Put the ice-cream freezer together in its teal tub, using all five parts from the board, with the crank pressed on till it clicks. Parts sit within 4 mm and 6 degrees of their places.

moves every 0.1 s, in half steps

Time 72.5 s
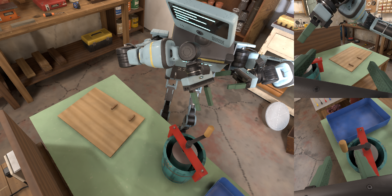C548 R563626352532569435410501456048e485621422 L592628393401509489491526596110e719636422

R499500498
hold
hold
hold
hold
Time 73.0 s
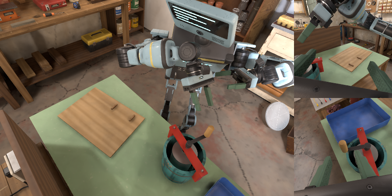C548 R563626352532569435410501456048e485621422 L592628393401509489491526596110e719636422

hold
hold
hold
hold
hold
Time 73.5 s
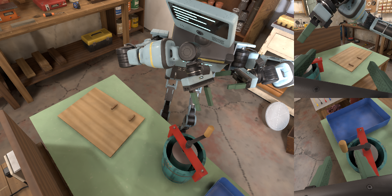C548 R563626352532569435410501456048e485621422 L592628393401509489491526596110e719636422

done
